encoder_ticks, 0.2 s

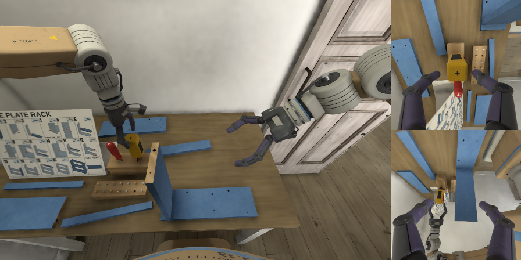R joints 69 48 -52 117 -74 15 -20, 349 -121 319, -1 71 -70, -100 -1 0, 94, tips 0 -56 146, 0 55 146. L joints 107 17 -118 76 -71 21 148, 464 217 232, 0 0 -100, -100 0 0, 64, tips 0 41 146, 0 -39 146. Torso joints 604. Base. Camera 96 -4 671, 66 -2 -75, -4 -100 0
2829,2591,1457,3384,1208,2217,1815,94,0,-56,146,0,55,146,3260,2238,709,2909,1235,2283,3737,64,0,41,146,0,-39,146,604,0,0,2048

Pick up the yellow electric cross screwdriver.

2829,2591,1457,3384,1208,2217,1815,94,0,-55,146,0,55,146,3209,2231,685,2898,1283,2248,3742,64,0,40,146,0,-40,146,603,0,0,2048
